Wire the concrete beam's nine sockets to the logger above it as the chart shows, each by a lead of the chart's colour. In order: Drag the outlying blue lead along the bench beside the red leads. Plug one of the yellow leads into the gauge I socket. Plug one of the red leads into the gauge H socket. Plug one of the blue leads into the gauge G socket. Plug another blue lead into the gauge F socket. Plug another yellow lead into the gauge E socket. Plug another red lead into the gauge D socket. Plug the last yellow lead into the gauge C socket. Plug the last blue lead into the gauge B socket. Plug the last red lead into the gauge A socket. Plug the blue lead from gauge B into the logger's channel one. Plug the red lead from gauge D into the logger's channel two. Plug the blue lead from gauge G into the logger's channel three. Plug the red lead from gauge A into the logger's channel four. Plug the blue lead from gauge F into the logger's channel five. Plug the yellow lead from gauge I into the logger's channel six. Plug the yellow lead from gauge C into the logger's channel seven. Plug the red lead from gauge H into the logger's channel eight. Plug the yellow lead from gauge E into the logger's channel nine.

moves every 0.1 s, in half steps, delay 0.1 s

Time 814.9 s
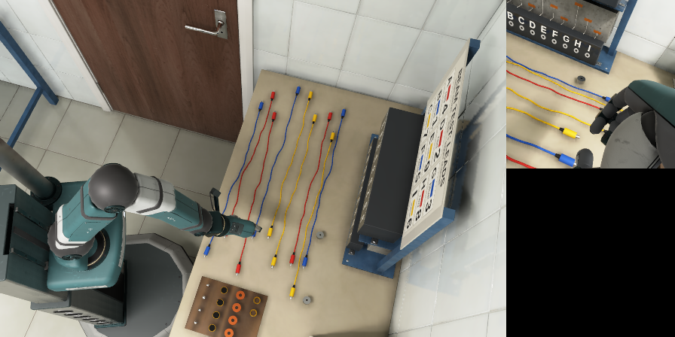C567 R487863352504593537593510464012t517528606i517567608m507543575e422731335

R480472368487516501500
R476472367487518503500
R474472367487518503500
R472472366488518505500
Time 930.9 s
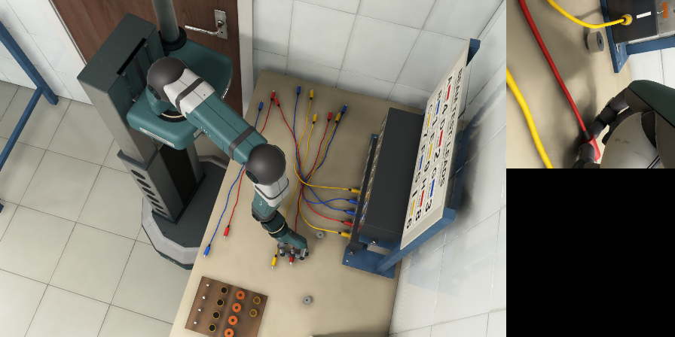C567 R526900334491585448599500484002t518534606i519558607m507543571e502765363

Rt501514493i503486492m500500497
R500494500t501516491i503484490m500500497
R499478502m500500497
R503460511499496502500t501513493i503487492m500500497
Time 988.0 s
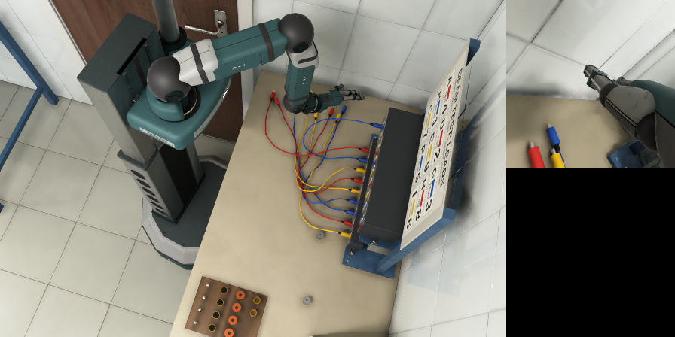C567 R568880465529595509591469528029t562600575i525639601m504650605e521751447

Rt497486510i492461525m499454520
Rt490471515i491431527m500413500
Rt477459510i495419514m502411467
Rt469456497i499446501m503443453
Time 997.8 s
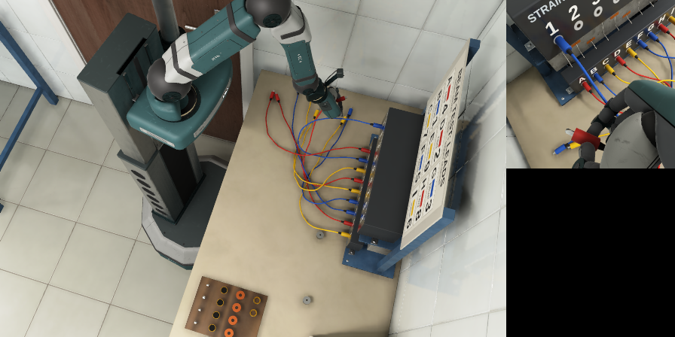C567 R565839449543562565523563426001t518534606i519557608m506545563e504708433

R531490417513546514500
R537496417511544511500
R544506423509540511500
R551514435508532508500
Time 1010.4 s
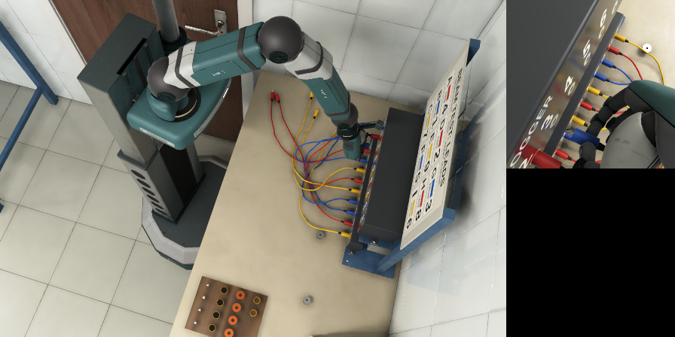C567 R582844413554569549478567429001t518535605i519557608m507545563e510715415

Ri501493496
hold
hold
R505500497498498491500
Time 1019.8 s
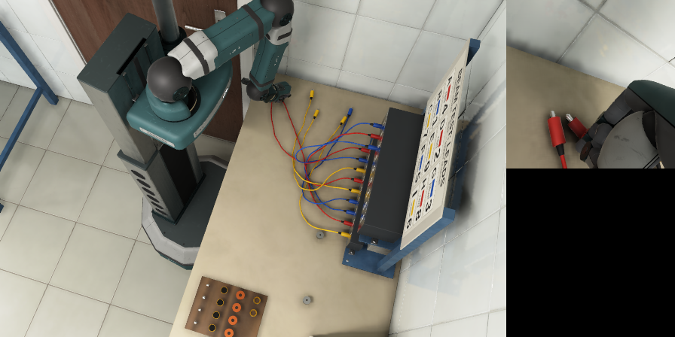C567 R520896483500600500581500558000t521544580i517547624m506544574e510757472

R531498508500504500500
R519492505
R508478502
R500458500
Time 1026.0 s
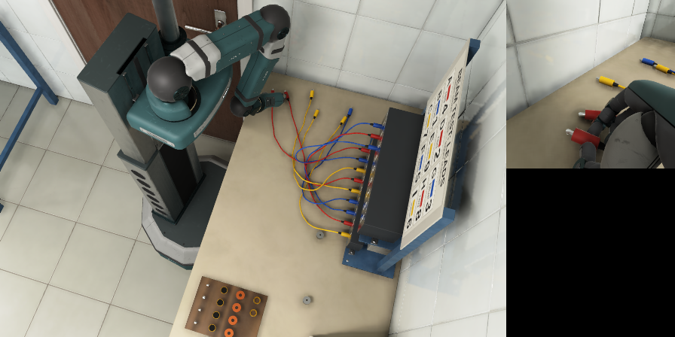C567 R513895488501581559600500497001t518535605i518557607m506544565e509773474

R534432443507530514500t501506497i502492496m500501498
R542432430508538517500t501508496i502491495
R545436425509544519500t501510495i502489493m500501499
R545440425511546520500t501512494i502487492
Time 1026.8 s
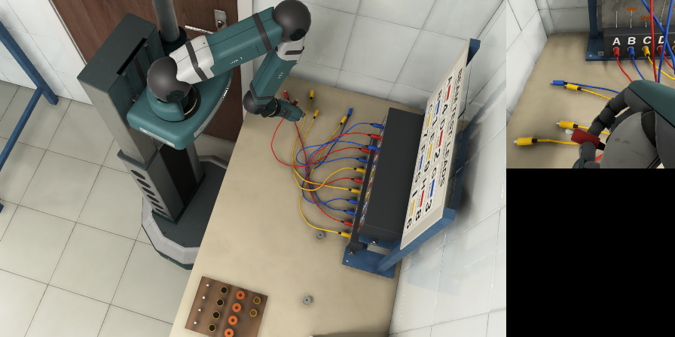C567 R531868460518574565579529445001t518535605i519557607m506545563e518740449

R542452429514546518500
R544450429514546518500
R543450427514546518500
R543450427514546516500
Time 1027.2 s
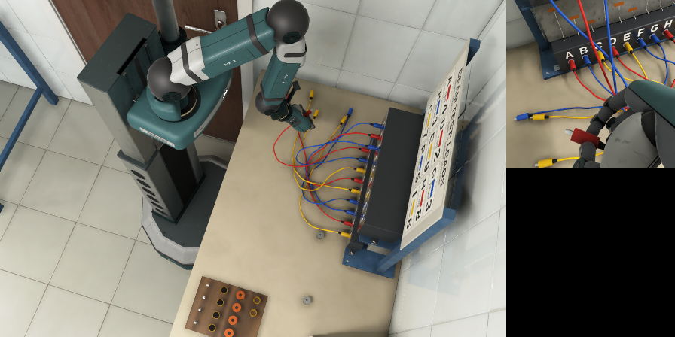C567 R540858446531570565551545427001t518535605i520557607m506545563e515724435

R545450425514546516500
R548450422514546516500
R551448419514546516500
R556450416515546514500
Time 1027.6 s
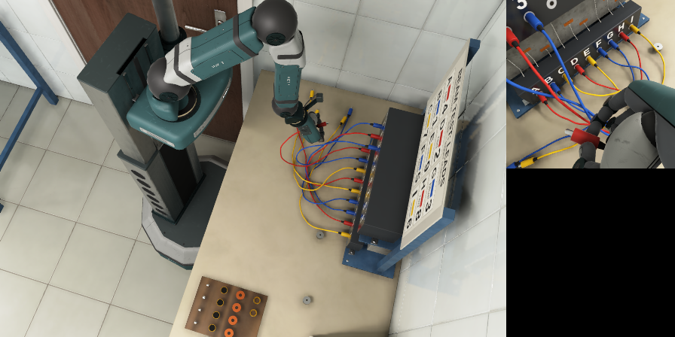C567 R550847430544567560518558421001t518535605i520557607m506545563e507711424

R563454413513546514500
R567468414511542511500
R572490426508534508500
R570510440506524508500
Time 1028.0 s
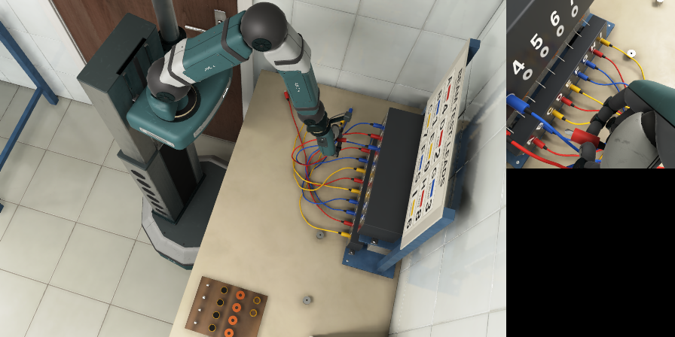C567 R564839413556566550488566426001t518535605i520557607m506545563e501705415

R562520457503514505500
R548522469
R533518478500504500500
R523512485t503511495i502487492
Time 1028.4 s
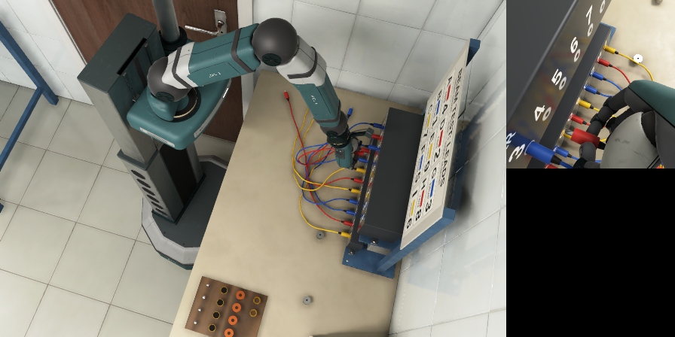C567 R577843405558567546479567429001t518535605i520557607m506545563e507711411

Rt503507497i501491494m500501499
R502502499t502505499i501493496
hold
Rt500506498
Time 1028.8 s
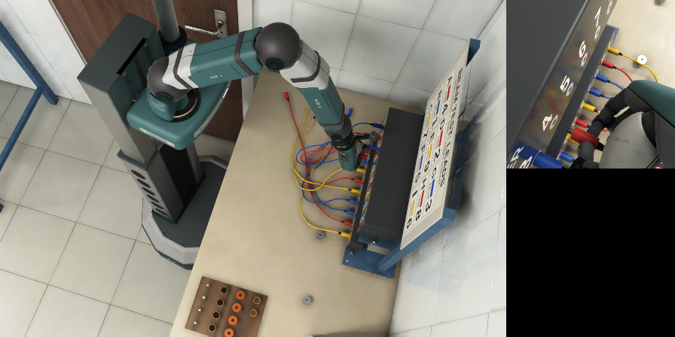C567 R579844404558567546478567429002t519534606i519557607m506546562e508714410

hold
hold
R503500497497496495500
R508502494494490490500
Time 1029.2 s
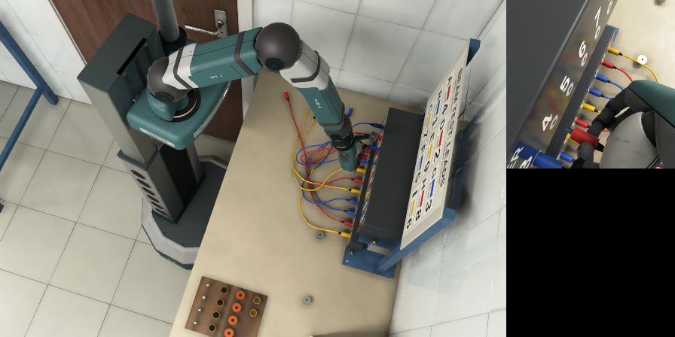C567 R579844404559567546479567429003t519534606i518557607m506546562e508714410

R510502492494490492500
R510500494
R509500496
R509500496
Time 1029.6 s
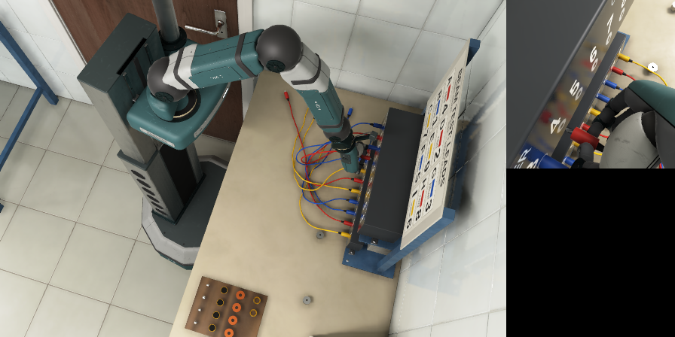C567 R581844402559566547485565426003t519534606i518557607m506546562e509715409

R512500495
R511500497
R511498497t501507497m500499501
R513498497t501508496i502491495
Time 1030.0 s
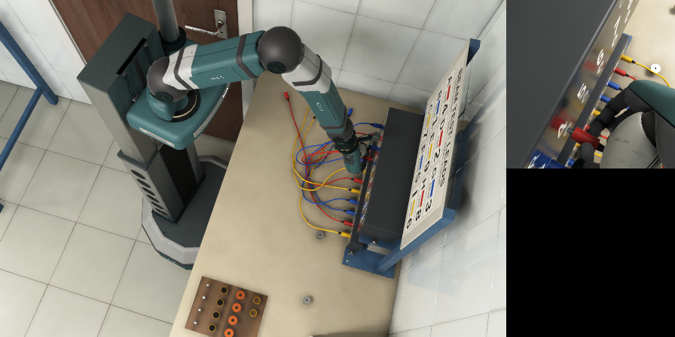C567 R583844402559566547485565426003t518534606i518557607m506546562e510716409

R511498497t501510495i502489494
Rt502512495i503488493
Rt502513494i503486492
Rt502515493i503485491
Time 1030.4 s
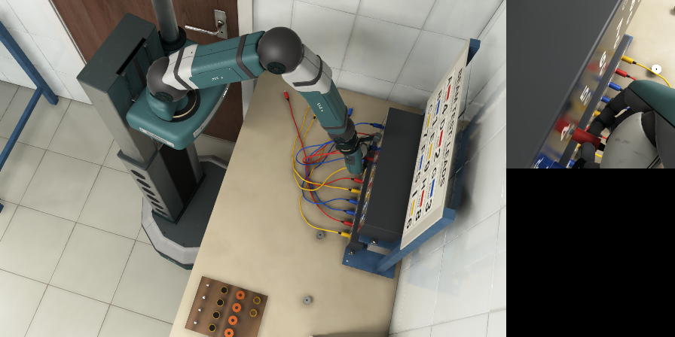C567 R584844401559566546485565426002t518534606i518557607m506545563e510716409

Ri504485490
R511498499
R515498500t503514493
R517498498
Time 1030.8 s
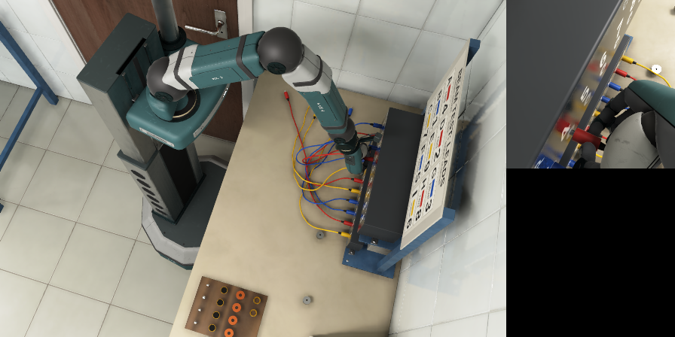C567 R584844401559566546485566426001t518535605i518557607m506545563e510716409

R519496499
R519496499
hold
hold
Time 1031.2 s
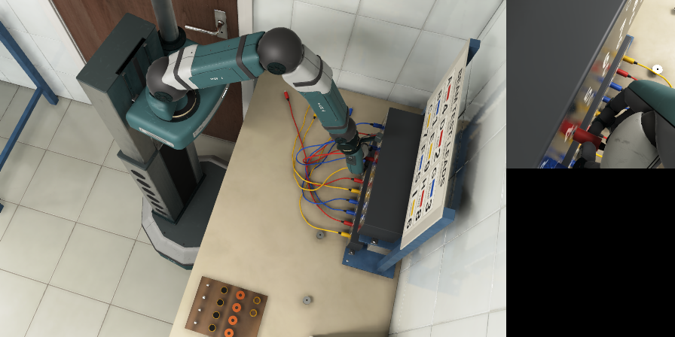C567 R585844401559566546485566426001t518535605i518558607m506545563e510717409

hold
R511496499
Rt502510495i502488493
R504498499t501504499i501495498
R500498500t500499500i500501500
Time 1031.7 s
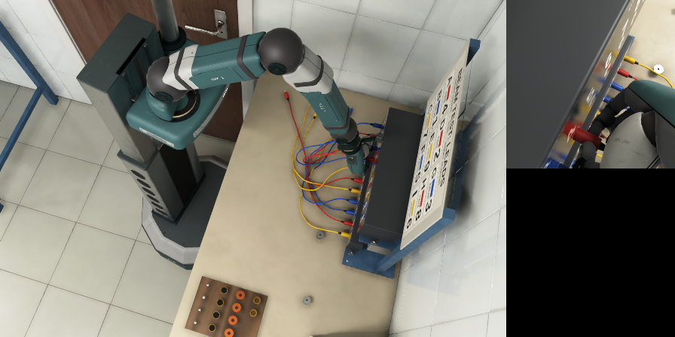C567 R585844401559566546485566426001t518535605i518558607m506545563e510717409

R498500499t500497500i500503500
R496498499500500500500t500495500i500504500
R489482495t499493501i499508500m500499505
R480464497m500498507
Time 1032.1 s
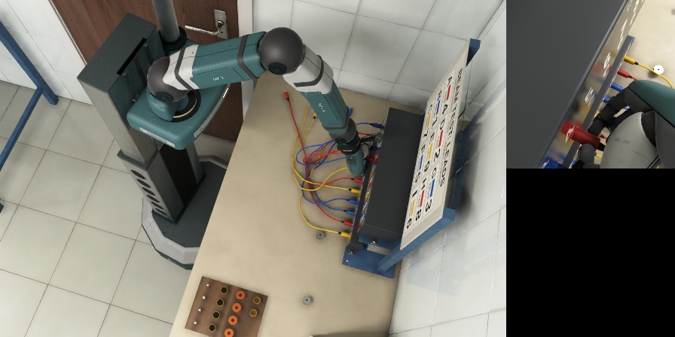C567 R585844401559566546485565426006t518532606i518561608m506545563e510716409

R470450525497488497500t499498501i499504500m500498508
R463446558491474494500m500500506
R465450592488460492500m500501504
R467460613486452492500m500501503
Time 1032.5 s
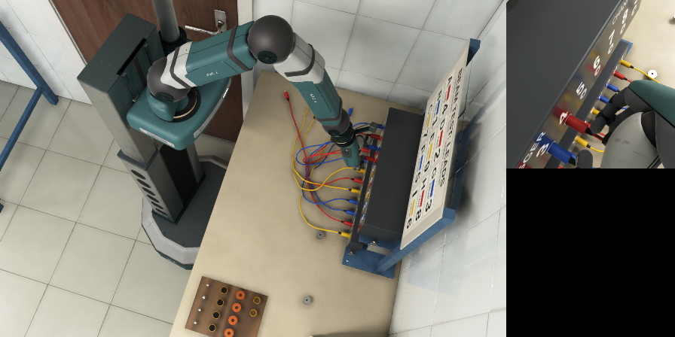C567 R579835406557566549493563423013t517527607i517567608m506543571e503707412

R474470619484446489500
R478478620483444487500
R480492619481444485500
R485508616481444485500
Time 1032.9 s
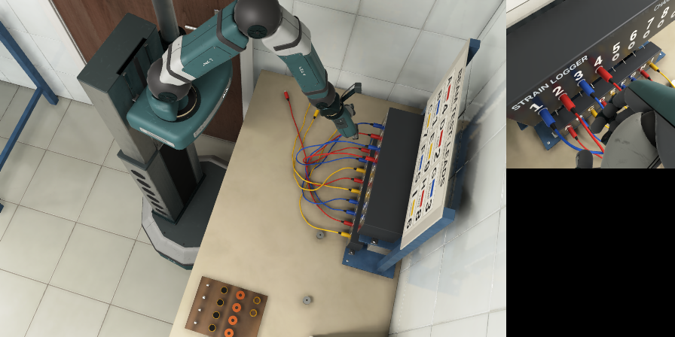C567 R572828430541569560528553420013t517527607i517567608m506543574e497701422

R493532610482446483500
R501558602480448482500
R512588584479450480500
R520610563477454477500
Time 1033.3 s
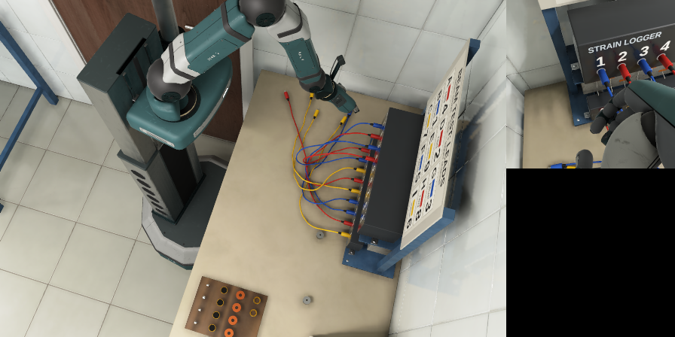C567 R570834452525574563564536432013t517527607i517567608m506543574e502706432

R523624544479462478500
R527628530479468478500
R526628519481472480500
R523626515482476483500
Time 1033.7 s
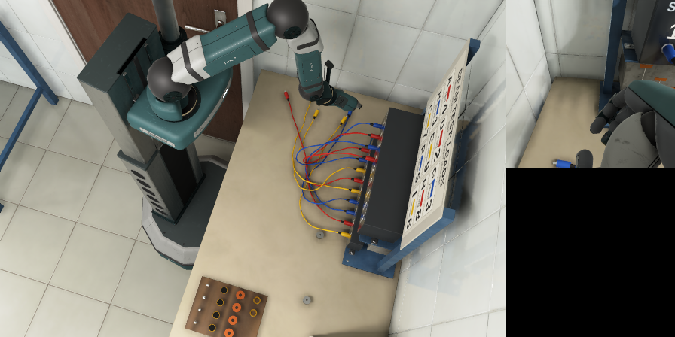C567 R574859462519581556586514451013t517527607i517567608m506543574e517729440

R518612509487482486500
R514594504491488489500
R507570498
R500548494
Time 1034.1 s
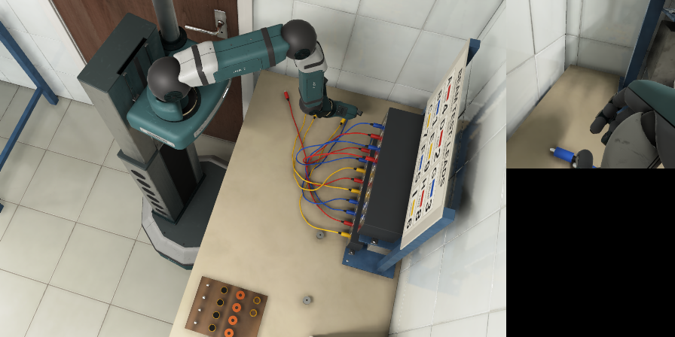C567 R579882465519585550593500463013t517527607i517567608m506543574e523753442

R500526494
hold
hold
hold
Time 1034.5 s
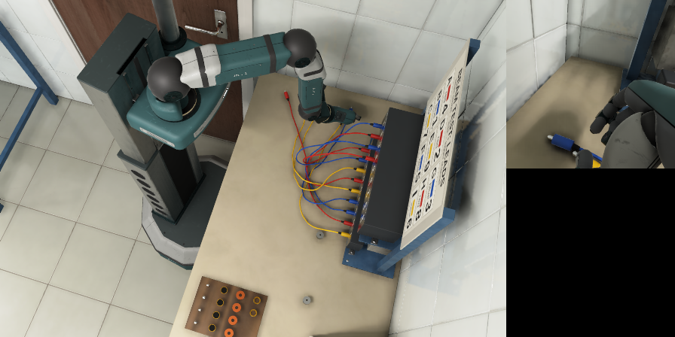C567 R579889464520585549593500463013t517527607i517567608m506543574e524760442

R501500498500500500500
hold
R501500498
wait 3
R510506509
R519514520500498500500
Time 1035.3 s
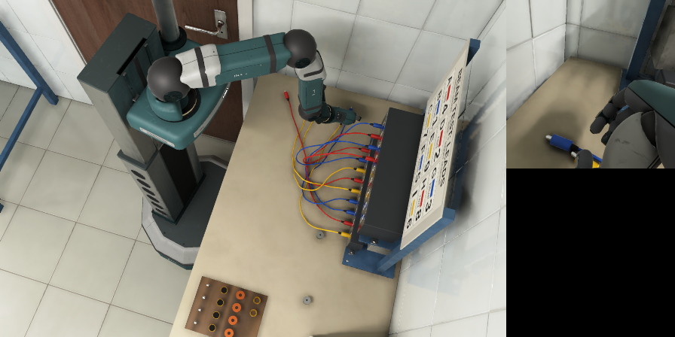C567 R579889464520585549593499463013t517527607i517567608m506543574e524760442

R524524525500496500500
R526530526500496500500
R519534520
R509534511t501505500i501495500
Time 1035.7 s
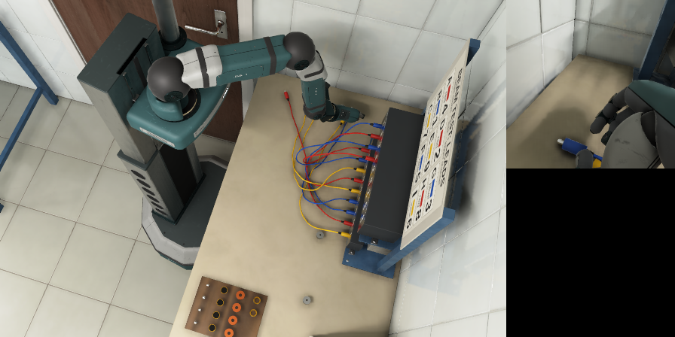C567 R584894469519585550594500465013t517527607i517567608m506543574e524766444

R503528505
R502520501500500500500i501495500
R501512498i500495500
Ri500495500
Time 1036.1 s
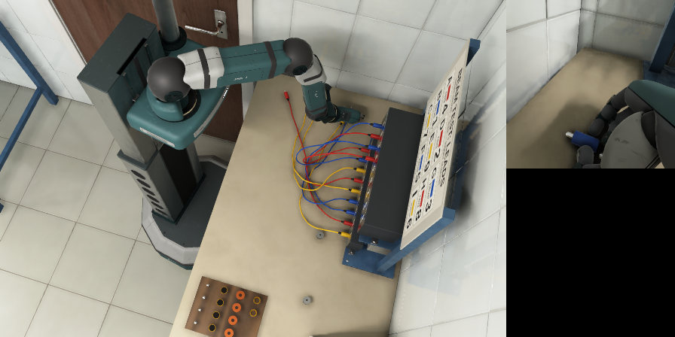C567 R585900471518585550594500466006t518532607i518563608m506543574e523773445

Rt499501500i500495500
Ri500499500
Rt500505497i501495497m500500499
Rt501511493i502489493m500500497
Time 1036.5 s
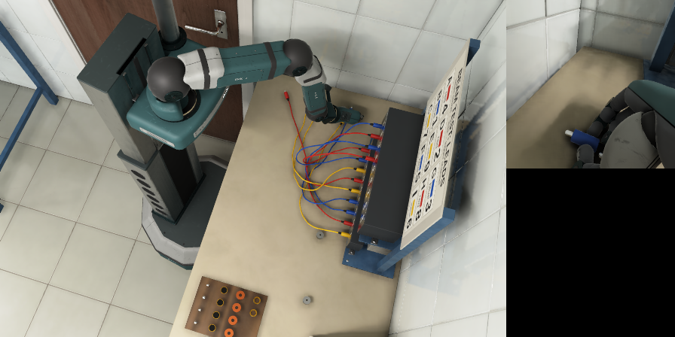C567 R585900471518585550594500466004t518532607i518559608m506543574e523773445

Rt501515491i503485490
Rt501510495i502490494m500500497
Rt500505498i501494497m500500497
Rt500504499i500495498m500500497
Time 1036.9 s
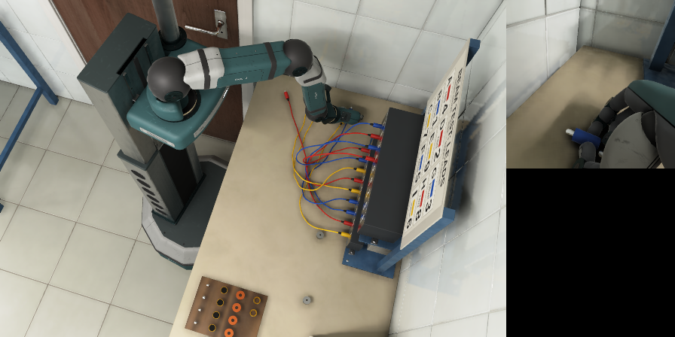C567 R585901470518585550594500466001t518535605i519557607m506544571e523774445

Rt501504498i501495498m500500497
Rm500500497
R499500502
Rm500500497
